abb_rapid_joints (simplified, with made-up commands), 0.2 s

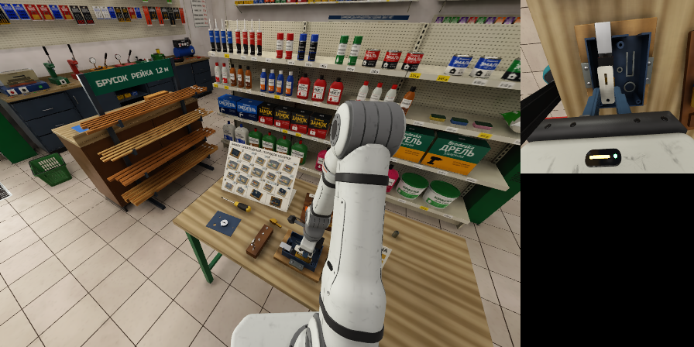R joints 9 32 139 2 9 -69, 398 -51 88, 0 1 -100, 85 -53 0, 25. Torso joints 602. Base. Camera 9 148 824, 77 -2 -64, -3 -100 0
MoveAbsJ [8.9,32.3,138.5,2.4,9.3,-69.5], v10, fine, tool0;
g_MoveTo 25.3;
Set_torso [602.0];
Set_base [0.0,0.0,0.0];

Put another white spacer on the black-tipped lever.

MoveAbsJ [9.0,33.3,138.4,2.7,8.3,-70.0], v30, fine, tool0;
g_MoveTo 21.8;
Set_base [0.1,0.0,0.0];
